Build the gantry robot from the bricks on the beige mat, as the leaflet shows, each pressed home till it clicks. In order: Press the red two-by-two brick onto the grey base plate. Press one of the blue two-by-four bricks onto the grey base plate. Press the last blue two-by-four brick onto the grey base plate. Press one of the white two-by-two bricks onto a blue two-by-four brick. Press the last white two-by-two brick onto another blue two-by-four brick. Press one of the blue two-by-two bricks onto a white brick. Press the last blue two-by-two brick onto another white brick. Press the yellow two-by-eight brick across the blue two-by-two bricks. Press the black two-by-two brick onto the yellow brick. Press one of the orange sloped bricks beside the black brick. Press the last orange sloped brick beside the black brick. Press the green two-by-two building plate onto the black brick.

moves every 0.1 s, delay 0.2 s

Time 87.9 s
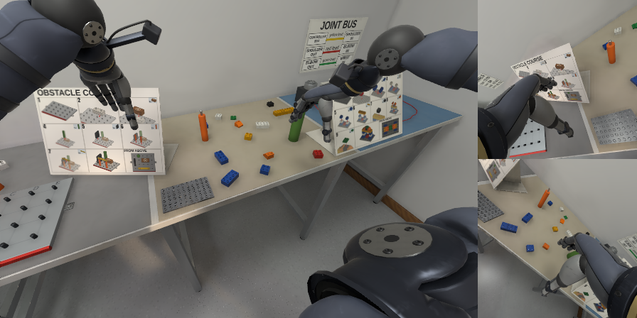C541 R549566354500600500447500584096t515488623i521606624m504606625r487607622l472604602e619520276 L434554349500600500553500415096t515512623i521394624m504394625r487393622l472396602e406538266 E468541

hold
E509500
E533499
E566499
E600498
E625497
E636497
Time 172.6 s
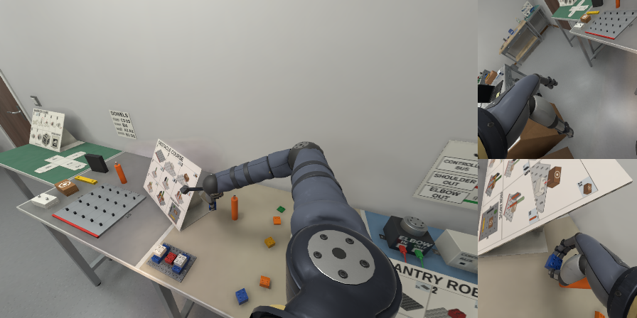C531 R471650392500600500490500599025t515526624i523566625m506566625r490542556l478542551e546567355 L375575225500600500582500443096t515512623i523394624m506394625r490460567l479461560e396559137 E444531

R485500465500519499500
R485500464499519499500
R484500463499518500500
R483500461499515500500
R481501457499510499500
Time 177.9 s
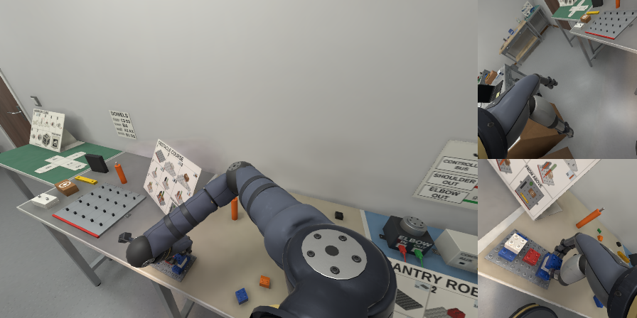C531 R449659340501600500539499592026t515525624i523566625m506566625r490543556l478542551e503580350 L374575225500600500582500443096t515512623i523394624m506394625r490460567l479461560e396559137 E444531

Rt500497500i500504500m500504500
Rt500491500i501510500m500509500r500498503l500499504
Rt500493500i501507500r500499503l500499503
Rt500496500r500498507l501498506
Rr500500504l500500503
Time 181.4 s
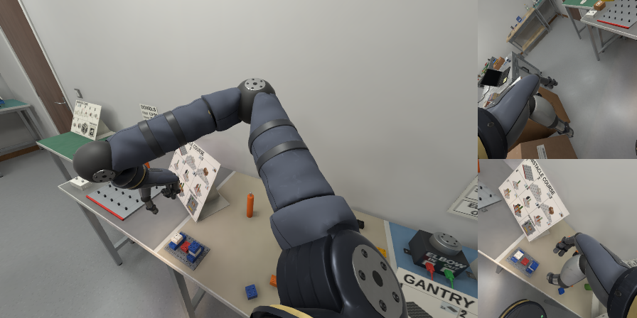C532 R449593339502600499539500592046t515516624i523577625m506577626r490540566l478539560e510526346 L375575224501600499582499443096t515512623i523394624m506394625r490460567l479461560e396559136 E445531

B445500500
B453500500
B465500500
B480500500
B493500498
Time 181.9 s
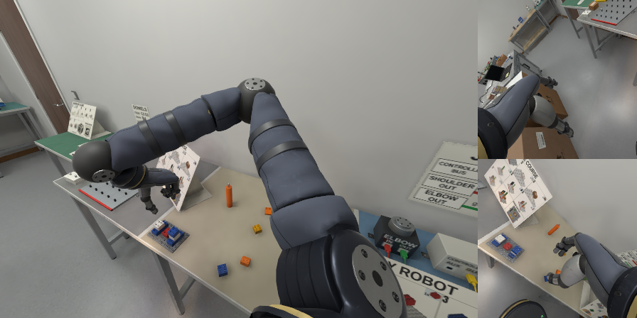C531 R449592340501600500539499592046t515516624i523577625m506577626r490540566l478539560e507526348 L374574225500600500582501443096t515512623i523394624m506394625r490460567l479461560e393559139 E444531

B500500494
B501500486
B501500478
L503499501 B500500471
R504499500 B500500464
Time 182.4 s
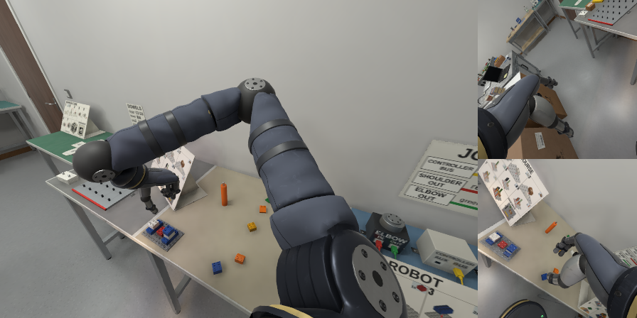C531 R449593340502600500539499592046t515516624i523577625m506577626r490540566l478539560e510526346 L375575225500600500582500443096t515512623i523394624m506394625r490460567l479461560e398559136 E445531

R502500500 B500500457
L499500501 B500500451
R499501501 B500500445
L500500501 B500500440
R502500501500501500500 B500500434
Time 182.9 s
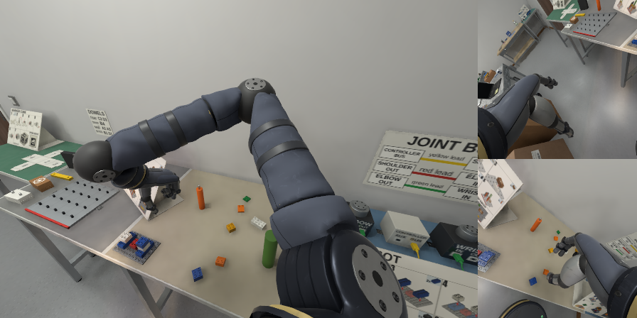C531 R449593340502600500539499592046t515516624i523577625m506577626r490540566l478539560e508526347 L375575225500600500582500443096t515512623i523394624m506394625r490460567l479461560e398559135 E444531

B500500430
B500500425
L500500501 B500500422
B500500419
R501500500 B500500417
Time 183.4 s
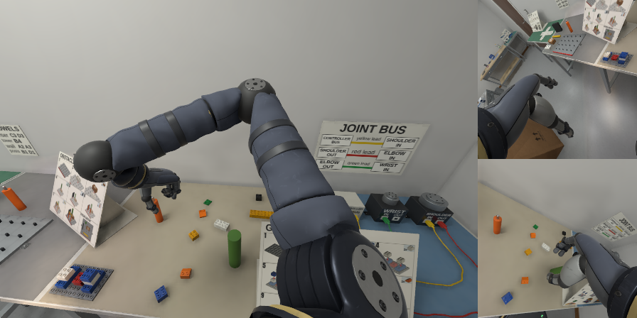C531 R449593340502600500540499592046t515516624i523577625m506577626r490540566l478539560e506526347 L375575225500600500582500443096t515512623i523394624m506394625r490460567l479461560e398559134 E444531

B500500415
B500500414
R501499500 B500500414
B500500414
B500500415
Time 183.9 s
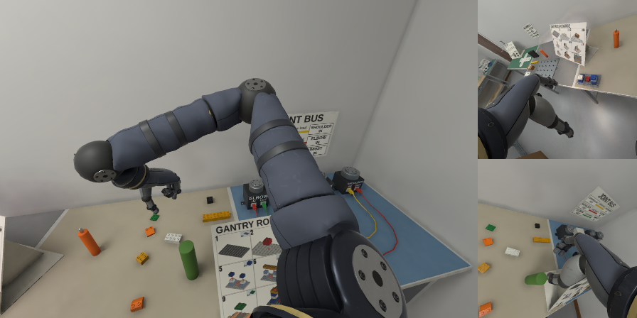C531 R449593340502600500540499592046t515516624i523577625m506577626r490540566l478539560e506526346 L374575225500600500582500443096t515512623i523394624m506394625r490460567l479461560e399559134 E444531

B500500416
B500500418
B500500421
B500500425
R500500499 B500500429
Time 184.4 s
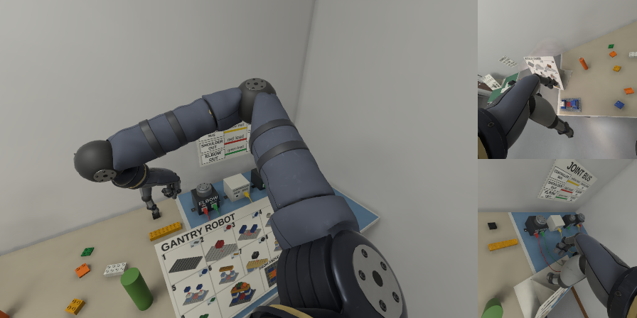C531 R450593340502600500540499592046t515516624i523577625m506577626r490540566l478539560e507526346 L375575225500600500582500443096t515512623i523394624m506394625r490460567l479461560e398559134 E444531

B500500434
B500500439
B500500445
L500500499 B500500450
B500500457
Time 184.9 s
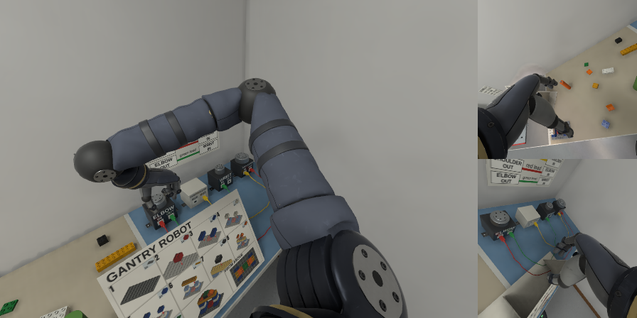C531 R449593340502600500540499592046t515516624i523577625m506577626r490540566l478539560e507526346 L374575225500600500582500443096t515512623i523394624m506394625r490460567l479461560e398559135 E444531

R499499499 L500500498 B500500463
B500500470
R499500499 B500500477
B500500485
R499500499500499500500 L500500499 B500500493
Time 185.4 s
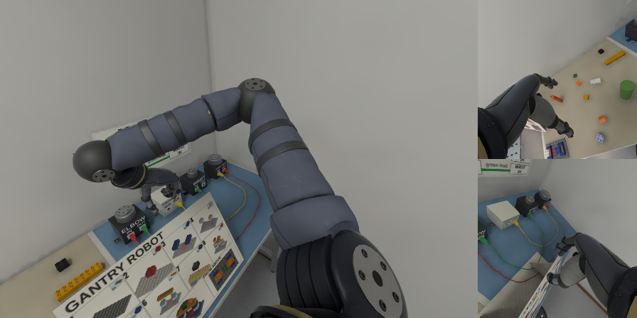C531 R449593340502600500540499592046t515516624i523577625m506577626r490540566l478539560e509526346 L374575225500600500582500443096t515512623i523394624m506394625r490460567l479461560e397559136 E444531

hold
hold
hold
hold
hold
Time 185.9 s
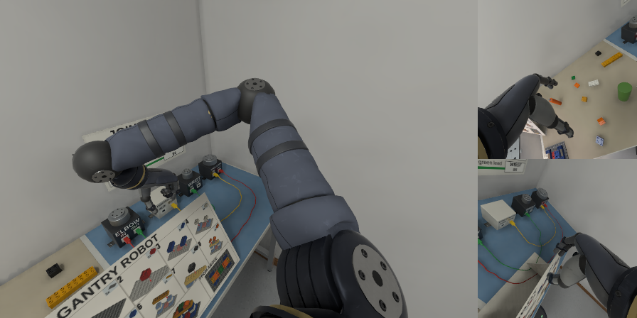C531 R449593339502600500539499592046t515516624i523577625m506577626r490540566l478539560e510526347 L374575225500600500582500443096t515512623i523394624m506394625r490460567l479461560e396559137 E444531

E502501
E515504
E539511
E570519
E600527
E626534
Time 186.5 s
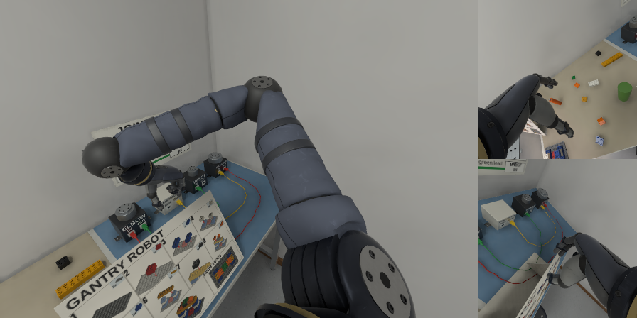C532 R455592342502600500544499590046t515516624i523577625m506577626r490540566l478539560e516526346 L375575232500600500579500439096t515512623i523394624m506394625r490460567l479461560e392559143 E448532

E647540
E660544
E665545
E661544
E649541
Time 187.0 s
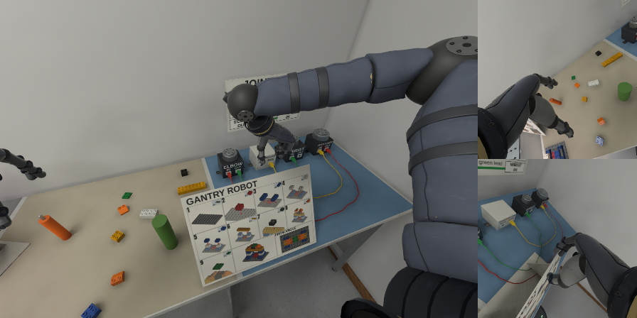C542 R537588347501600499590499544046t515516624i523577625m506577626r490540566l478539560e587522313 L405570309500600500525500403096t515512623i523394624m506394625r490460567l479461560e364554228 E485542

E629535
E602528
E570519
hold
hold
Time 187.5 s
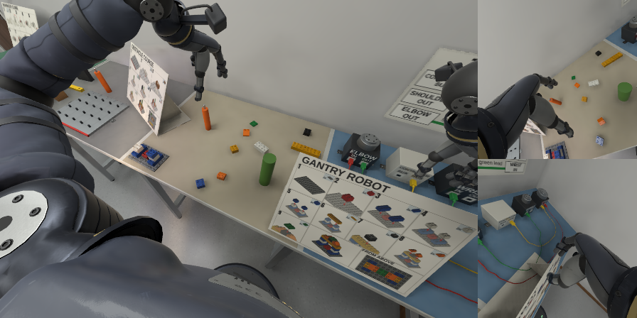C554 R611583292500600498595499470046t515516624i523577625m506577626r490540566l478539560e624517232 L490565355500600500451500413096t515512623i523394624m506394625r490460567l479461560e405550326 E529554

hold
hold
hold
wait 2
L498506499500498500500t500494501i501510501m500507500
L496514497500496500500t500488501i501515501m500512500
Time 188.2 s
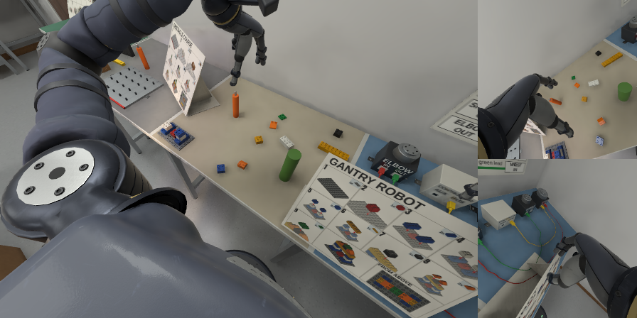C556 R619582277500600498590499457046t515516624i523577625m506577626r490540566l478539560e623516216 L507565356500600500440500420096t515512623i523394624m506394625r490460567l479461560e418549338 E537556

L492526495500493500500t500488501i500514500m500512500
L488537493500490500500t500487500i500511500m500512500
L484548491500487500500t500488500i500512500m500512500
L483554490500485500500t500487500i500506500m500512500
L482556490500484500500t500494500i500505500m500505500
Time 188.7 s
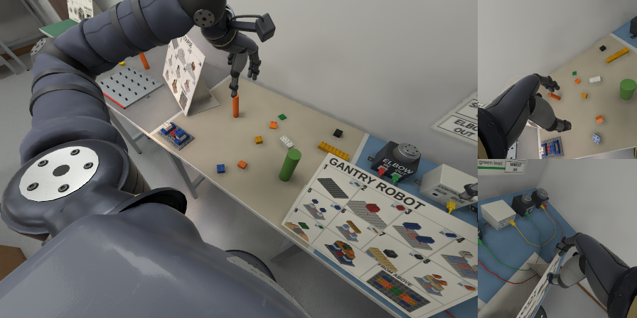C556 R619582277500600498590500457046t515516624i523577625m506577626r490540566l478539560e623516216 L504575354500600500448500415074t515499624i524411625m506408625r490460567l479461560e414551335 E537556

L483556490500484500500t500496500i500502500m500505500
L483557490500484500500t500497500i500503500m500502500r500500499
L483557490501484500500t501486499i499508500m500507499r500500498l500500498
L482556490501485500500t500497500i500502500m500502500r500500499l500500499
L483556489500485500500t500502500i500499500m501500500e503515500
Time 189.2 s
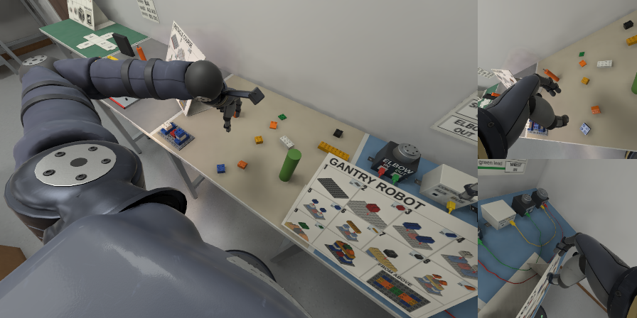C556 R619582277500600498590500457046t515516624i523577625m506577626r490540566l478539560e623516216 L495605349500600500475500403052t515487624i524420625m506419625r490460566l479461560e407557330 E537556

L483556490500484500500r500499501l500500501e506517502
L484553491500485500500m500499500e508517503
L486546492500487501500i500499500e508519502
L488537493500490501500e507517501
L492526494500494500500
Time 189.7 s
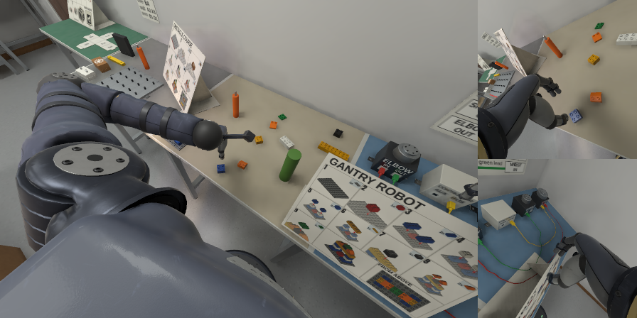C556 R619582277500600498590500457046t515516624i523577625m506577626r490540566l478539560e623516216 L486634344500600500503500400049t515485624i524421625m507421625r490460566l479461560e409565330 E537556

L495515497
L498506499500499500500
L499502500
hold
hold
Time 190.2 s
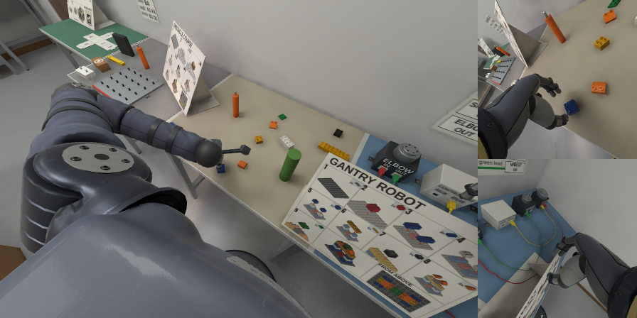C556 R619582277500600498590499457046t515516624i523577625m506577626r490540566l478539560e623516216 L482647341500600500513500401050t515485624i524421625m506421625r490459566l479461560e411570330 E537556

hold
L501503499
L502509499
L503516499
L503521499t500496500i500504500m500504500
L501521499t500491499m500504499r500500499l500500499
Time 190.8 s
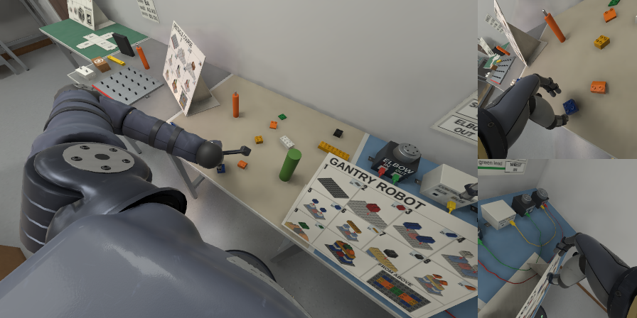C556 R619582277500600498590499457046t515516624i523577625m506577626r490540566l478539560e623516216 L482648341500600500513500401050t515485624i524421625m506421625r490459566l479461560e411572330 E537556

L500517499t500497500i500503500m500503500r500501500l501500500
L500512500t500490499i500505499m500505499r500500499l500500499
L500507500t501480496i499511498m500510498r500500497l500500497
L501503500t500502500i500499500m500500501r499500500l500500501
Li500496501m500496501r500500501l500500501
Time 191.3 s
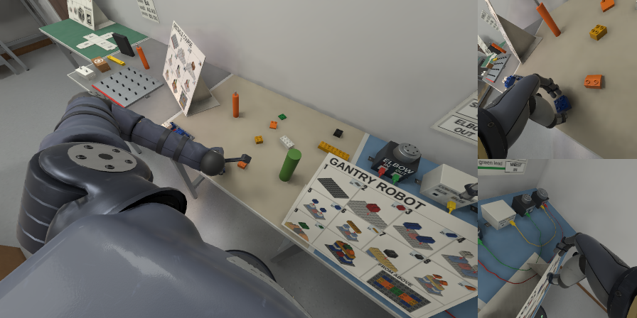C556 R619582277500600498590499457046t515516624i523577625m506577626r490540566l478539560e623516216 L483658341500600500513500401039t515479624i524425625m506425625r490460566l479461559e414576330 E537556

L500500500t500511501i501495501m500495501r500500502
Lt500499501i500503500m500504500
Li500505500m500505500
Lt500494500i500505500
Lt500495500i500505500m500505500
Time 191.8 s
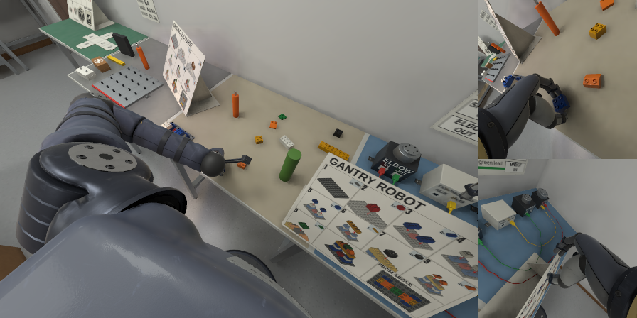C556 R619582277500600498590499457046t515516624i523577625m506577626r490540566l478539560e623516216 L483659341500600500513500401041t515481624i524425625m506426625r490460566l478461559e414577330 E537556

Lt500495500i500505500m500505500
Lt500501500i500505500m500505500
Lt500492498i500503499m500503499
Lt502477493i499509497m500508496r500500498l501500498
Lt504463486i498515495m499514494r500500497
Lt504463484i497517494m499517492l501500497
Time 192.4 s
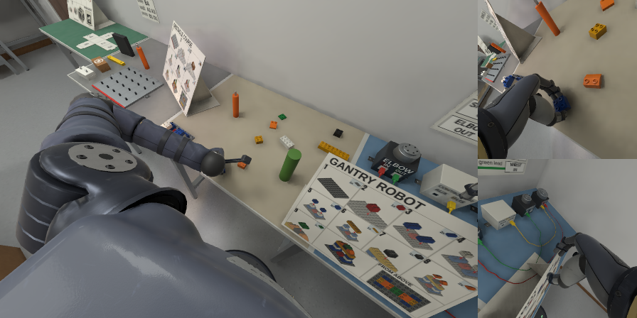C556 R619582277500600498590499457046t515516624i523577625m506577626r490540566l478539560e623516216 L483658341500600500513500401029t515477625i524433626m506433626r490460566l478461559e414577330 E537556

Lt504463485i497519494m499518493r500500497
Lt504464485m500518492r500500497l501500498
Lr500500497l500500498
Lr500500497l500500498
L500500500
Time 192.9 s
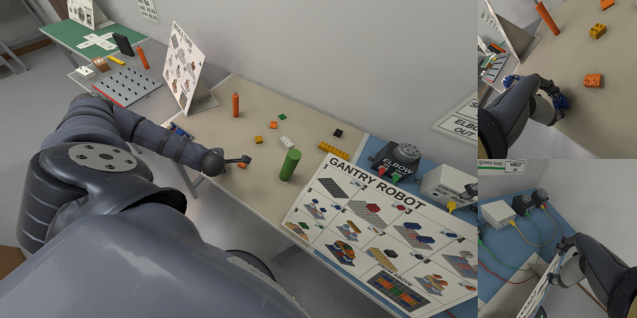C556 R619582277500600498590499457046t515516624i523577625m506577626r490540566l478539560e623516216 L483659341500600500513500401025t515473624i523432625m506433625r490460562l479461556e414577330 E537556

Lr500499497l500499498
R500499500
Re499502499 L500499500e499501501
Re499505498 Lr499499499l500499498e498503501
Re498508497 Le497506501
Re497509497 Le496508500
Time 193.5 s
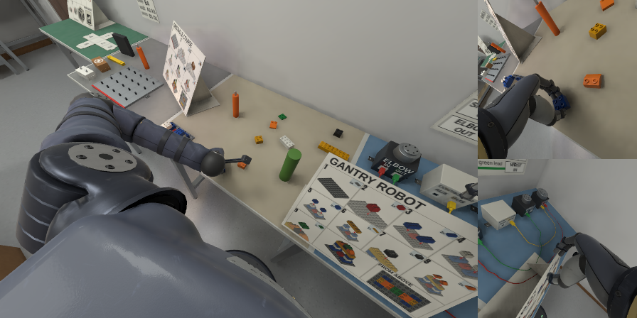C556 R619581277500600498590499457046t515516624i523577625m506577626r490540566l478539560e623516216 L483658341500600500513500401025t515473624i523433625m507433625r490459557l479460553e414577331 E537556

Re497510497 Lr500499499e495510500
Re497511497 Le495510500
Re497513497 Le495511500
Re496513497 Le495512500
Re496513497 Le495512499
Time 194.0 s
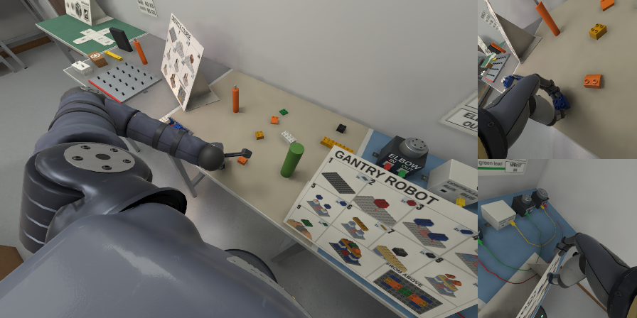C556 R619573277500600498590499457046t515516624i523577625m506577626r490540566l478539560e622512214 L483650341500600500513500401025t515473624i523433625m507433625r490458556l478459551e412573331 E537556

Re496512497 Le496511499
Re497511498 Le497510500
Re497510498 Le497509500
R500501500e497509499 Le498508500
Re498506499 L500501500
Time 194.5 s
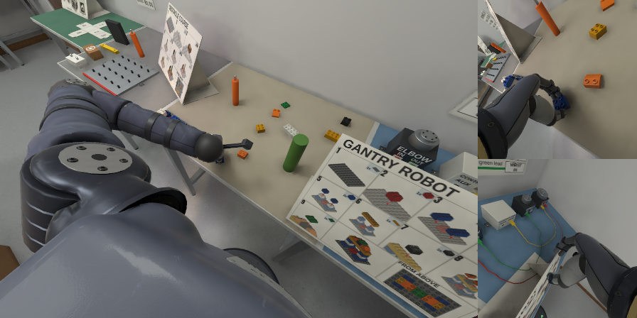C556 R619562277500600498590499457046t515516624i523577625m506577626r490540566l478539560e620508213 L483639341500600500513500401025t515473624i523433625m507433625r490458556l478459551e410568330 E537556

hold
hold
hold
hold
L499494500
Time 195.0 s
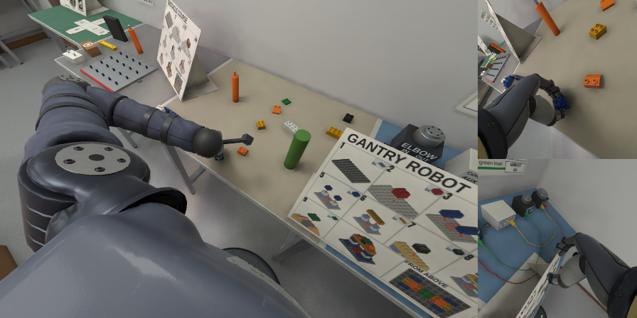C556 R619558277500600498590499457046t515516624i523577625m506577626r490540566l478539560e619507212 L483635341500600500513500401025t515473624i523433625m507433625r490458556l478459551e409566330 E537556

L497486502500501500500
L488477510500504500500
L477473519500507500500
L466475527500510500500
L461480531500513500500
